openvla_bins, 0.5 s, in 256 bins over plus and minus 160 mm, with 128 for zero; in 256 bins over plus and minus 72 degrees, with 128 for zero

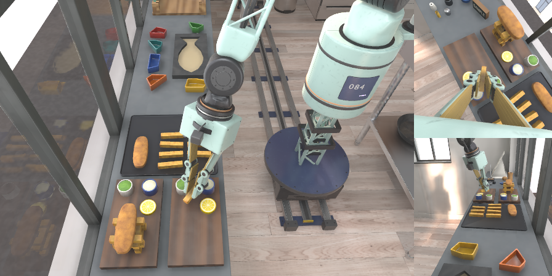R -37 136 810, -23 82 52, -82 -45 36, 15. Camera 793, 1 -64 -76

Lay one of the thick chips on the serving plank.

121 175 96 120 95 93 19
